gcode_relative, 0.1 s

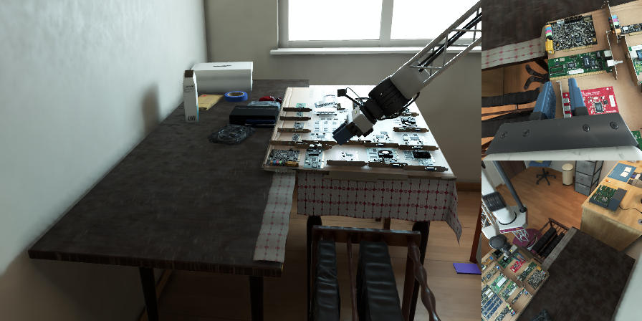R 609 232 107, 52 51 -68, 70 -72 0, 24. Camera -292 1214 595, 76 -52 -39, -58 -82 -4

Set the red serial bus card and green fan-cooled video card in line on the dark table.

G91 G1 X0.5 Y5.0 Z-9.8 A-0.5 B0.5 C0.0 S24.0
